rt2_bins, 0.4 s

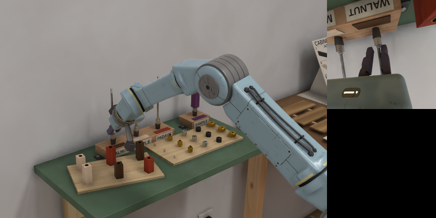R 816 81 958, 68 0 -73, 0 100 -1, 18. Base. Camera -317 831 1598, 70 -60 -39, -64 -77 1

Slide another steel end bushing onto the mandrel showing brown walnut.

0 113 131 141 128 128 128 190 128 128 128
